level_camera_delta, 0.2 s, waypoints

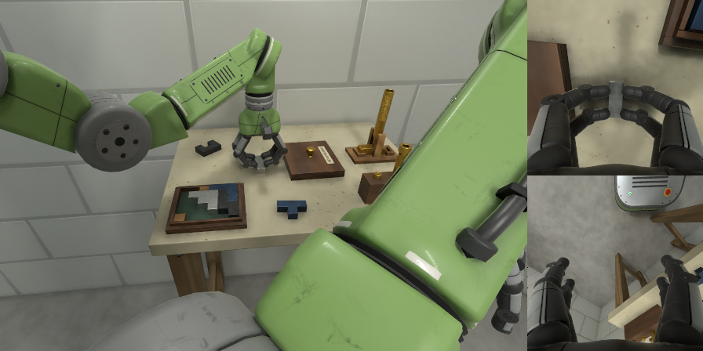R 195 276 203, 0 100 0, -76 0 65, 126, tips 18 -74 147, 18 74 147, -18 74 147, -18 -74 147. L -9 373 574, 0 100 0, -98 0 -19, 14, tips 18 16 130, 18 -14 130, -18 -14 130, -18 15 131. Base. Camera 383, 0 58 81, 100 0 0

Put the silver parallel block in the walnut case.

R500500500 L500496499499501500486t500497498i500506497m500506497r500492496 B500500500
